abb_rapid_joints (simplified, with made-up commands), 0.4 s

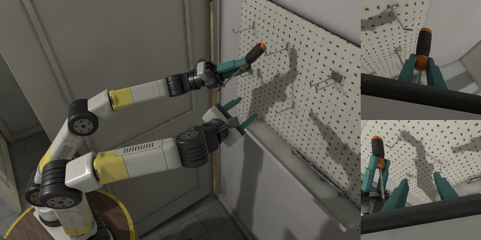R joints 13 -5 -27 83 56 48 -40, 583 -456 1488, 97 5 -25, -7 -89 -46, 55. L joints -40 40 -7 54 -51 -38 -58, 689 -382 1557, 39 -81 43, -53 19 83, 24. Camera -24 -811 2135, 49 52 -70, 66 -74 -9
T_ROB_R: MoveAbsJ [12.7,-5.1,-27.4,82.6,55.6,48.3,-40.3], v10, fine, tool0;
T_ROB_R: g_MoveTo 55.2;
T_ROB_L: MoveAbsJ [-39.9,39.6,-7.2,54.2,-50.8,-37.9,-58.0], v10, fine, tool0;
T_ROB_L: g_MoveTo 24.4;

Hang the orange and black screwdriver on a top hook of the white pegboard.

T_ROB_R: MoveAbsJ [12.6,-5.2,-27.3,82.7,55.5,48.3,-40.3], v10, fine, tool0;
T_ROB_L: MoveAbsJ [-39.9,40.1,-7.1,53.3,-51.1,-37.1,-56.9], v20, fine, tool0;
T_ROB_L: g_MoveTo 0.0;
